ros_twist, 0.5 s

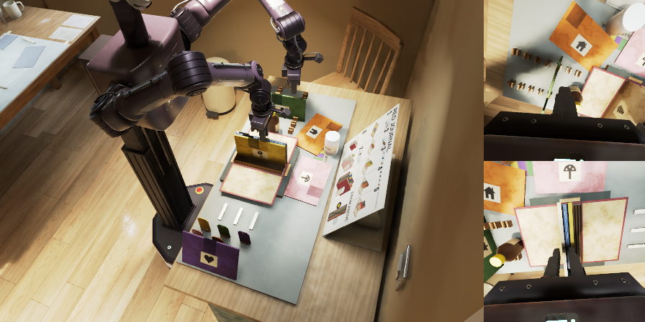R 407 68 174, 0 -1 -100, 0 -100 1, 15. L 449 299 199, 0 0 -100, 25 -97 0, 0. Base. Camera 758 -754 1185, -30 54 -79, 93 36 -10

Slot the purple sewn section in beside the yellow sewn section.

right_twist: {linear: {x: 0.001, y: -0.050, z: 0.042}, angular: {x: 0.00, y: 0.00, z: 0.00}}
right_gripper: {position: 0.042}
left_twist: {linear: {x: 0.000, y: 0.001, z: 0.000}, angular: {x: 0.00, y: 0.00, z: 0.00}}
left_gripper: {position: 0.000}
cmd_vel: {linear: {x: 0.000, y: 0.000}, angular: {z: 0.000}}
